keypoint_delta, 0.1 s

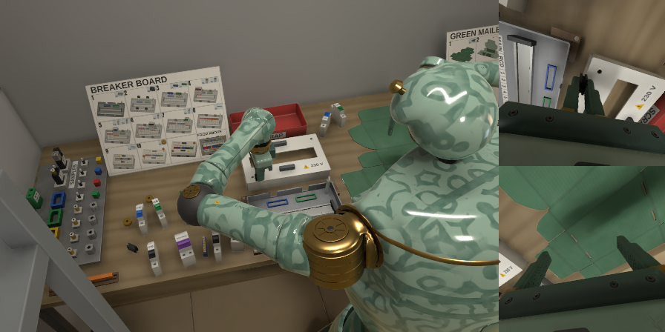R 447 809 843, 0 100 -1, 97 0 -22, 110. L -10 880 758, -1 100 1, -25 -1 97, 11. Base. Camera 1761, -3 74 67, 100 5 0

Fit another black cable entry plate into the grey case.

R500500500500500500500500500 L535506477504501487497501507 B500500500
